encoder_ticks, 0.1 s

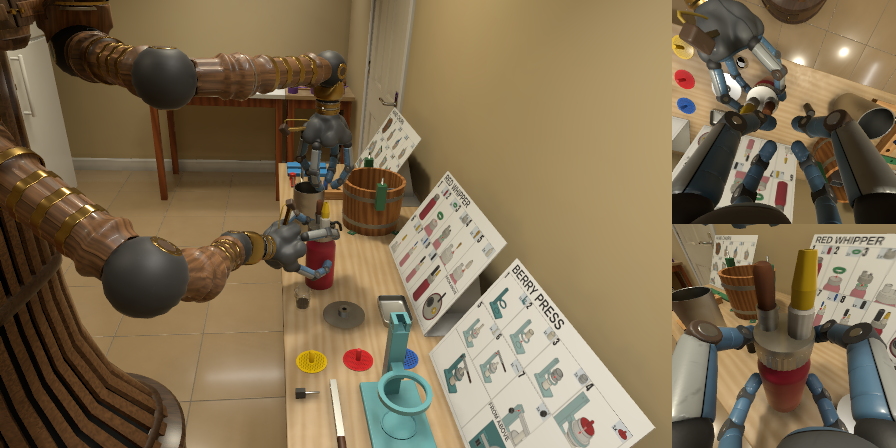R joints 27 71 -122 107 152 40 59, 670 175 128, 62 71 -32, 38 -64 -67, 96, tips 0 -58 178, 58 1 178, 5 57 178, -56 -6 178. L joints -50 93 93 106 -92 -86 -75, 674 235 287, 1 0 -100, -94 34 -1, 37, tips 0 28 178, 29 0 179, 0 -28 179, -29 0 179. Torso joints 393. Base. Camera 725 -922 783, -1 88 -47, 100 4 6
2353,2853,655,3262,3780,2509,2715,96,0,-58,178,58,1,178,5,57,178,-56,-6,178,1474,3108,3101,3249,1003,1064,1199,37,0,28,178,29,0,179,0,-28,179,-29,0,179,393,0,0,2048

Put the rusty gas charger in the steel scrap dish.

2356,2841,654,3254,3761,2505,2719,81,2,-38,172,30,-17,168,-17,30,168,-30,17,168,1438,3091,3114,3249,1018,1070,1227,37,0,29,178,28,0,179,0,-28,179,-29,0,179,396,0,0,2048
